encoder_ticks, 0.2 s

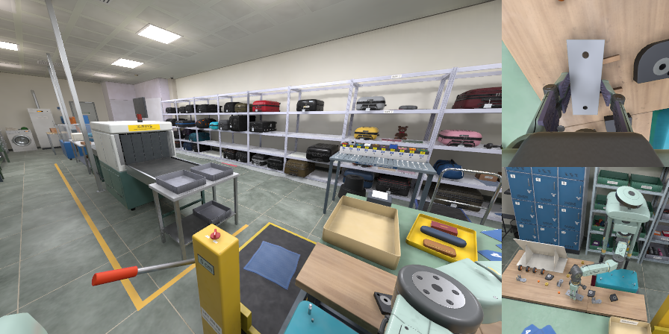R joints 4 98 87 54 -95 -97 48, 794 -348 24, 0 0 -100, -96 29 0, 51. Torso joints 618. Base. Head 37 17. Camera 230 56 534, 76 58 -29, 61 -80 0
2093,3158,3040,2667,972,949,2591,51,618,0,0,2048,2472,2239

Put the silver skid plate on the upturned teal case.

2083,3168,3030,2682,967,936,2585,38,618,0,0,2048,2472,2239
